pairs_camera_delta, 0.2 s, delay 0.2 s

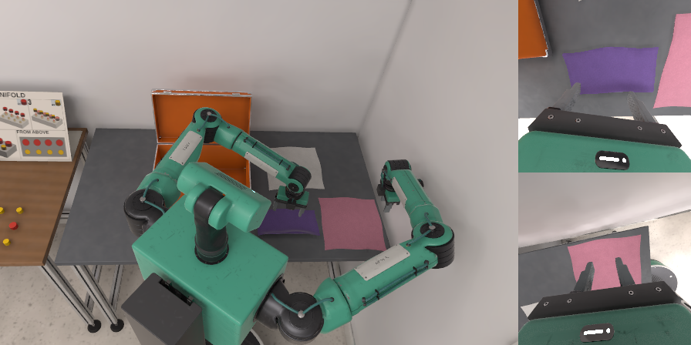R 487 122 1474, 6 63 78, 2 78 -63, 41. L 111 146 1476, -12 59 80, 97 22 -2, 89. Base. Camera 1329, 8 -64 -77

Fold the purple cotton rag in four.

R: position x=+0 y=+0 z=+0 | L: position x=+10 y=-10 z=+7 rotation rx=-2.0 ry=-5.3 rz=-9.9 grip=+6 | base forward=+0 left=+0 turn_left=+0.0
